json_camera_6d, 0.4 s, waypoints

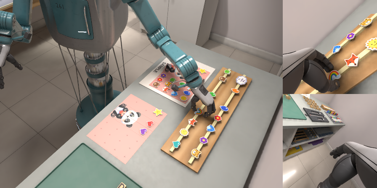R -541 -73 900, 0 68 73, -32 69 -65, 96, tips 15 -12 123, 21 106 124, 4 106 125. L 256 77 950, 0 68 73, -83 -41 38, 35, tips 15 -22 124, 21 -72 125, 4 -72 126. Base. Camera 781, 0 -68 -73
{"right": {"position": [-0.541, -0.073, 0.900], "rotation": [0.948, 0.234, -0.217, -0.319, 0.694, -0.645], "gripper": 0.096, "thumb": [0.015, -0.012, 0.123], "index": [0.021, 0.106, 0.124], "middle": [0.004, 0.106, 0.125]}, "left": {"position": [0.256, 0.077, 0.950], "rotation": [-0.560, 0.606, -0.565, -0.828, -0.409, 0.383], "gripper": 0.035, "thumb": [0.015, -0.022, 0.124], "index": [0.021, -0.072, 0.125], "middle": [0.004, -0.072, 0.126]}, "base": [0.000, 0.000, 0.000]}

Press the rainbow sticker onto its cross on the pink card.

{"right": {"position": [-0.541, -0.072, 0.900], "rotation": [0.948, 0.234, -0.217, -0.319, 0.694, -0.645], "gripper": 0.096, "thumb": [0.015, -0.012, 0.123], "index": [0.021, 0.106, 0.124], "middle": [0.004, 0.106, 0.125]}, "left": {"position": [0.256, 0.076, 0.950], "rotation": [-0.560, 0.606, -0.565, -0.828, -0.409, 0.383], "gripper": 0.024, "thumb": [0.015, -0.027, 0.124], "index": [0.021, -0.067, 0.125], "middle": [0.004, -0.066, 0.126]}, "base": [0.000, 0.000, 0.000]}
